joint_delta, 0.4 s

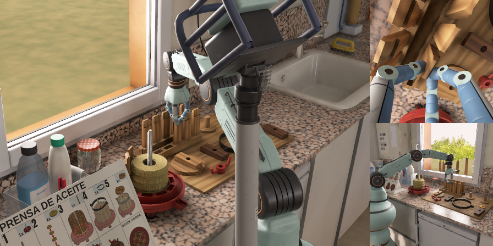R joints 28 52 45 -3 76 157, 588 -337 141, -1 -10 -99, -100 6 0, 6, tips 0 -16 146, -1 3 142, -11 8 146. Torso joints 306. Base. Camera -557 1100 1060, 55 -71 -45, -78 -63 4

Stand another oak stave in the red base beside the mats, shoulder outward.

R501492476499531498504t500523487i489486489m524482480
